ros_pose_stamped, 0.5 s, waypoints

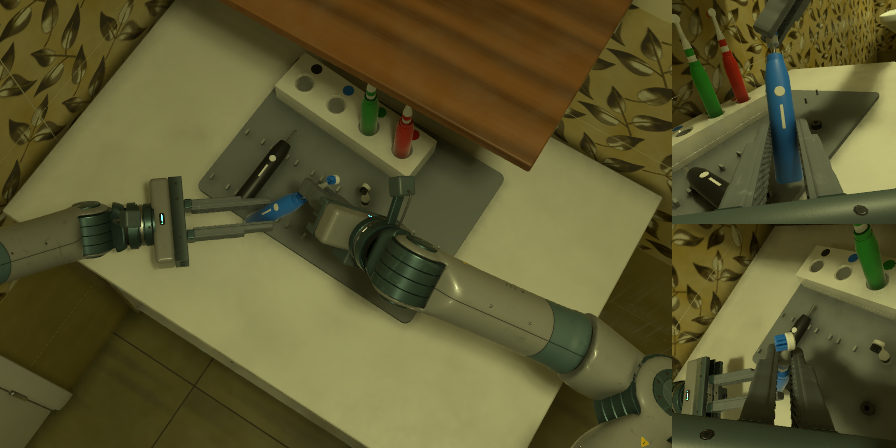R 693 -108 991, 65 44 -62, -3 -79 -61, 12. L 693 -28 895, 14 -98 -14, -99 -12 -10, 26. Base. Camera 234 -137 2109, 34 0 -94, -1 -100 0
right_pose: {position: {x: 0.6926, y: -0.1078, z: 0.9910}, orientation: {x: -0.890, y: 0.127, z: -0.325, w: 0.295}}
right_gripper: {position: 0.0119}
left_pose: {position: {x: 0.6932, y: -0.0282, z: 0.8948}, orientation: {x: 0.543, y: -0.525, z: 0.516, w: 0.404}}
left_gripper: {position: 0.0257}
base: {forward: 0.0000, left: 0.0000, turn_left: 0.000}

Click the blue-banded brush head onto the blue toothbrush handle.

right_pose: {position: {x: 0.6927, y: -0.1008, z: 0.9807}, orientation: {x: -0.891, y: 0.123, z: -0.323, w: 0.296}}
right_gripper: {position: 0.0000}
left_pose: {position: {x: 0.6932, y: -0.0332, z: 0.9002}, orientation: {x: 0.539, y: -0.519, z: 0.522, w: 0.410}}
left_gripper: {position: 0.0000}
base: {forward: 0.0002, left: 0.0003, turn_left: 0.000}
